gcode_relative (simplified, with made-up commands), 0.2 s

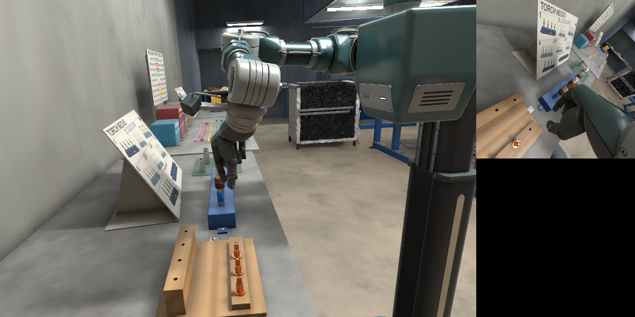R 460 99 966, 0 0 -100, 35 -94 0, 11, tips 15 28 125, 15 65 125, 7 43 74, -10 40 66, -21 39 60. Base. Camera 471 667 1180, -6 -96 -29, -100 8 -5

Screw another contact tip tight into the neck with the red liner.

G91 G1 X-2.2 Y14.7 Z-16.3 A-0.1 B-0.4 C17.0 S11.2
